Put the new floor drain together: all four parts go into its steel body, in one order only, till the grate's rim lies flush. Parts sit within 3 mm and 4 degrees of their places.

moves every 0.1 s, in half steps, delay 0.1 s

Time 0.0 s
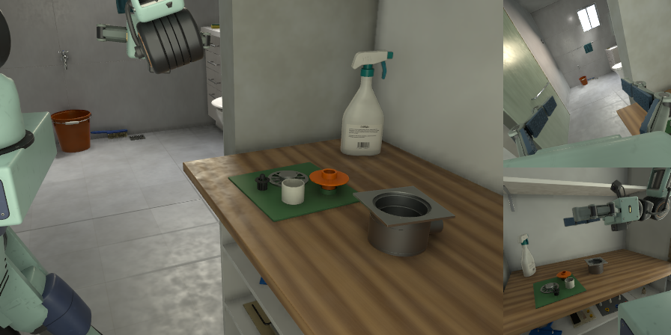C522 R452524458471507595595511529138e442437382

hold
R506502499498502501500
R516506500494508501500
R529510500487514501500
R538516503481518502500
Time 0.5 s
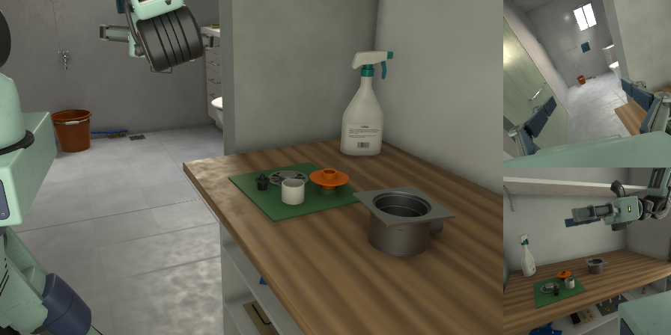C522 R456525458476511596597513523138e440436383

R546520504477522503500
R552522504475524502500
R553524502475526502500
R553526502475526502500
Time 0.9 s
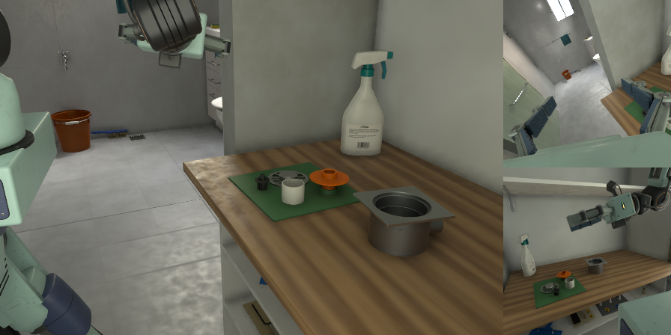C522 R466530459492528596598517504138e432432387

R552528504475526502500
R552530504475528502500
R548530505475526502500
R548532505475526502500
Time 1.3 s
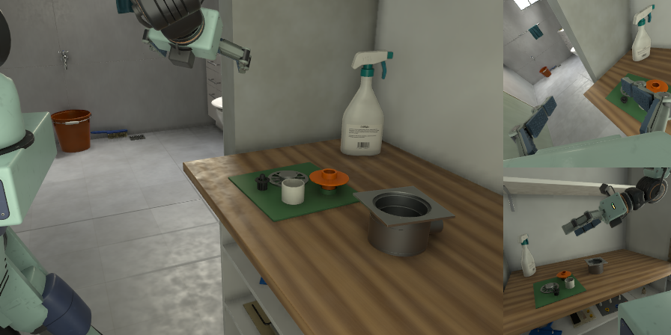C522 R477536460509546589596518481138e426430391

R548532505475526502500
R546536504475526502500
R544536506475526502500
R544536506475526502500
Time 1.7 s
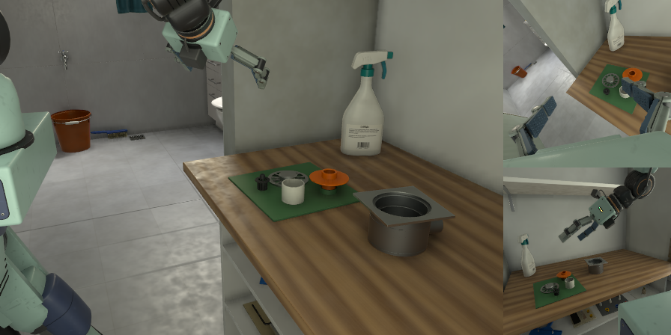C522 R487544461523561576591515461138e423429394

R544538506473528502500
R542538506472526504500
R542536506474526504500
R542532504477524503500
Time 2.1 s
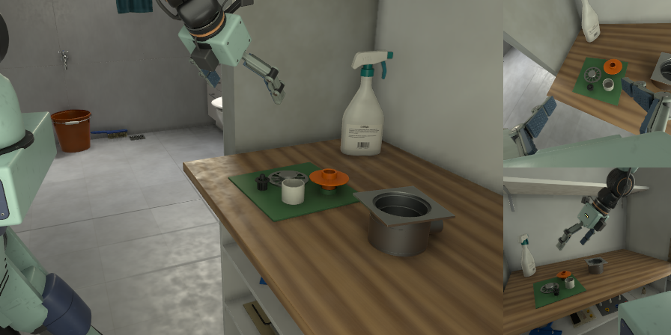C522 R497552463534575557581508441138e426430397

R534528502479520501500
R528520502484516500500
R520512503490512500500
R512506501494506501500
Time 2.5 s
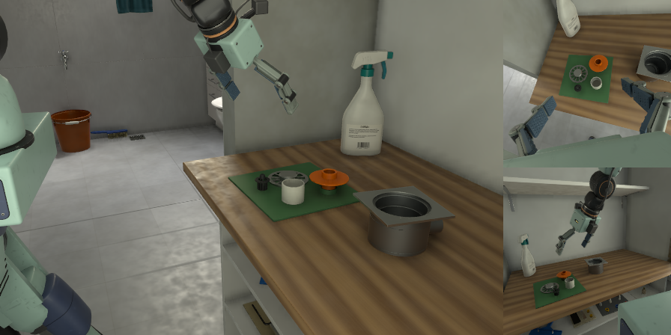C522 R503557463539581543573501431138e432432400

hold
hold
R500498500500500500500
hold
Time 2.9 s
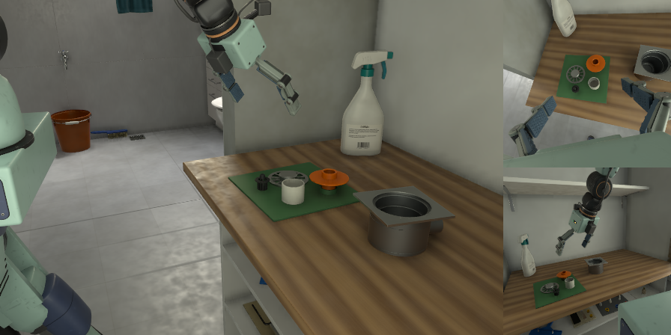C522 R504557463540582541572500430138e433432399

hold
R500504500500500500460
R505520503500500502460
R513538505500500502460
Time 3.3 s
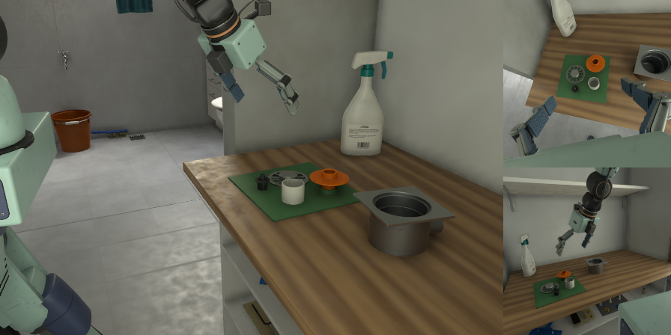C522 R505559463539582541572500430128e434433400

R523560507498502501460
R526578510493502503460
R527592508490502508460
R523590505487502511460
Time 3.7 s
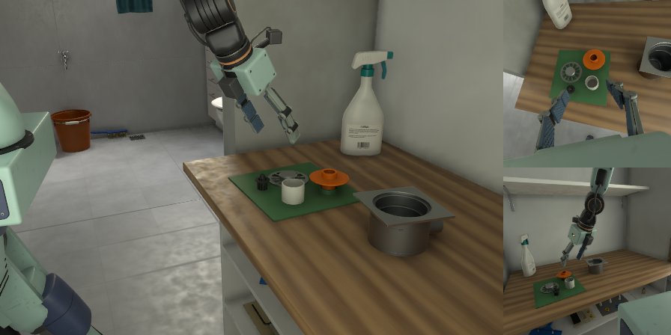C522 R510575465537585538571500430072e445440415

R514576503487502511460
R507554504490502510460
R502534500494500507460
R500520498497500503472
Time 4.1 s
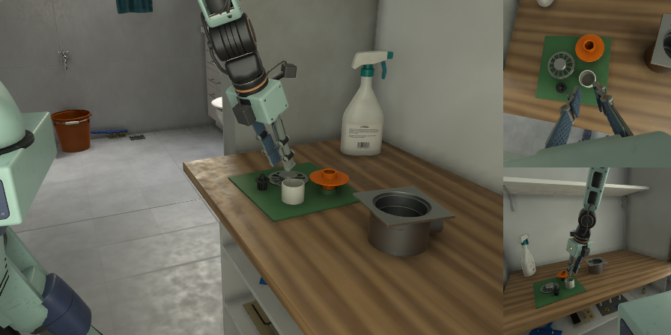C522 R512588466530590530570500429014e457449416

R500508500498500501500
hold
hold
hold
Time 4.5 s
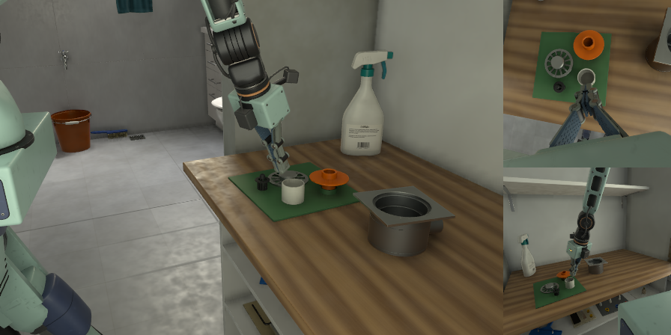C522 R512589466530591529570500429000e459449416

R506510508
R517520516
R525532524
R527536527
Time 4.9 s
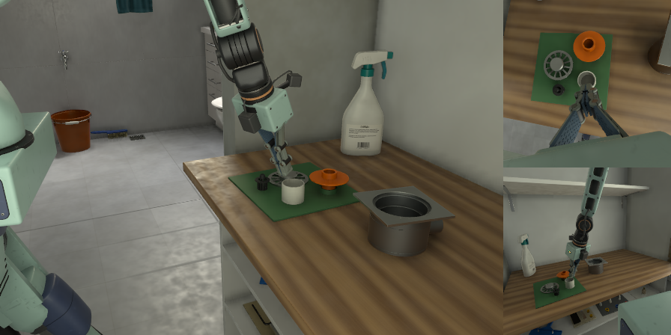C522 R515593469529591529570500429000e462453419

R522534521
R513530513
R507528506
R505526503
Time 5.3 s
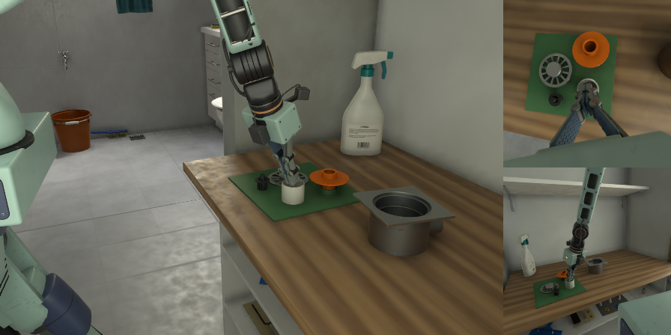C522 R518600472529591529571500429000e465460425

R503518503
R500514502500500498519
hold
hold
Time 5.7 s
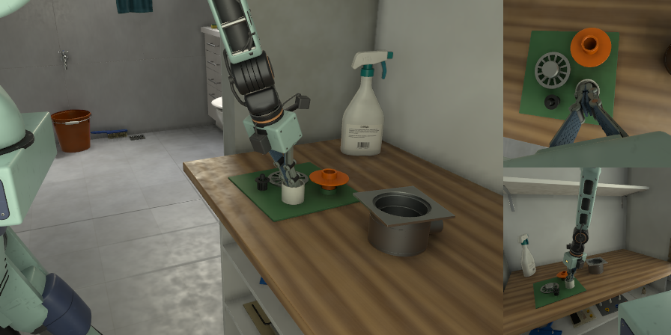C522 R519603473530591530571500429006e464462430

hold
R500502498
hold
hold
hold
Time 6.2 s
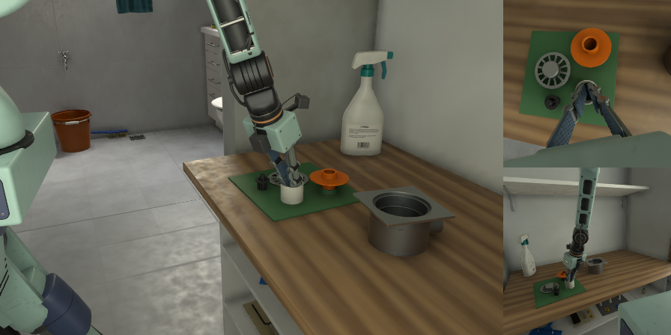C522 R519603473530591530570500429017e464462430

R502482499500502502500
R505460497500504502500
R515432489500508500500
R523420479500512500500e498462411
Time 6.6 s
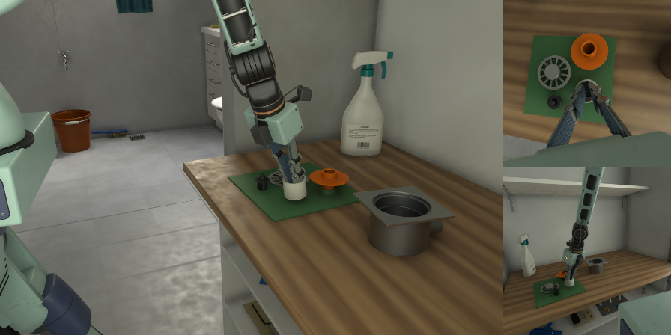C522 R520595472531591528568500427017e465457419

R542418462500514500500
R554428451502514500500
R567444442502514500500
R574456437502514500500
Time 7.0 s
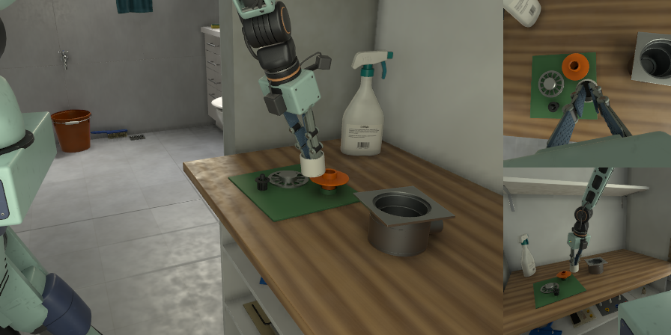C522 R531579462534591525560500420017e466453400

R577470432500514500500
R578480430500514500500
R582488429500516500500
R582496429500516500500
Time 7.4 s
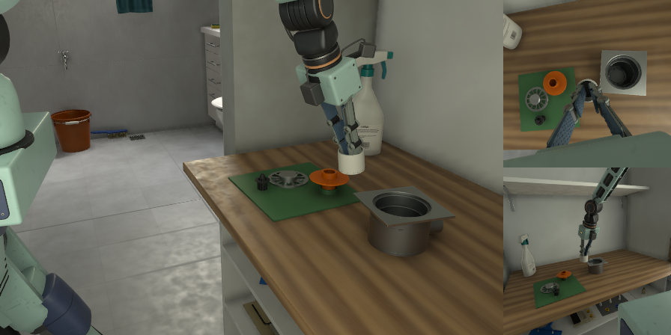C522 R549574446536591521550500414017e470457388

R579506432500514500500
R574516435500514498500
R554526451500510498500
R533530471500508498500
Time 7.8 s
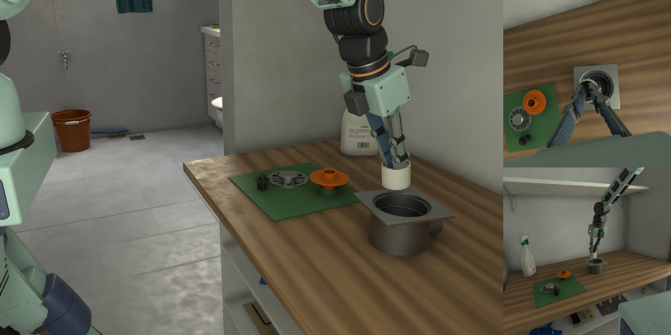C522 R564577433537591518542501409017e475466381

R515524487
R505518497
hold
hold
